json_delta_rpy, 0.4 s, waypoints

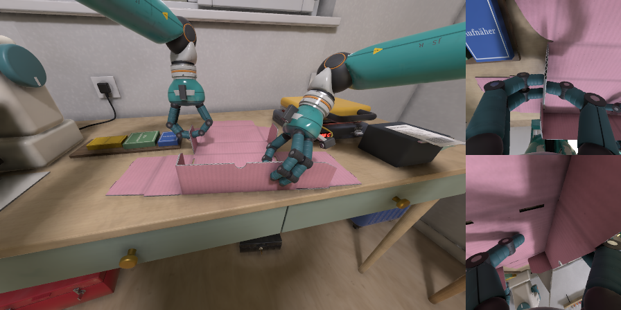R 453 -79 788, -37 54 -76, -93 -17 34, 61, tips 0 -38 140, 12 39 141, -12 40 141. L 583 116 804, -20 -2 -98, 6 -100 1, 0, tips 0 10 129, 12 -5 130, -12 -5 130. Base. Head 0 31. Camera 192 1 988, 85 0 -52, 0 -100 0

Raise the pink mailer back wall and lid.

{"right": {"position": {"x": -7.0, "y": -3.9, "z": -13.8}, "rotation": {"roll": -1.5, "pitch": 2.5, "yaw": 0.0}, "grip": 0.50, "thumb": {"thumb_x": 0.0, "thumb_y": -2.6, "thumb_z": 2.0}, "index": {"index_x": 0.0, "index_y": -0.6, "index_z": -0.1}, "middle": {"middle_x": 0.0, "middle_y": -1.6, "middle_z": -0.2}}, "left": {"position": {"x": -3.7, "y": -1.1, "z": 2.1}, "rotation": {"roll": 0.7, "pitch": -8.5, "yaw": 0.2}, "thumb": {"thumb_x": 0.0, "thumb_y": -14.3, "thumb_z": -11.4}, "index": {"index_x": 0.0, "index_y": 13.0, "index_z": -7.9}, "middle": {"middle_x": 0.0, "middle_y": 12.9, "middle_z": -7.9}}, "base": {"forward": 0.0, "left": 0.1, "turn_left": 0.0}}
